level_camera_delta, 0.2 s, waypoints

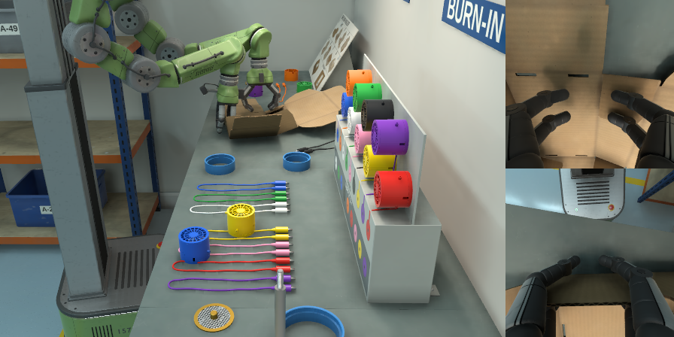R -106 588 1558, -13 99 -2, -15 0 99, 26, tips 18 -21 147, 18 21 147, -18 21 147, -18 -21 146. L 17 581 1717, 2 99 -12, 99 0 15, 56, tips 19 36 136, 18 -36 136, -18 -36 136, -18 35 136. Base. Camera 608, -1 43 90, 100 2 0

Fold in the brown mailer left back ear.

R496508498499500502501t500500500i500500500m500512503r500486503 L492460500499500500501t500499499i500500500m500500500r500502500 B500500500
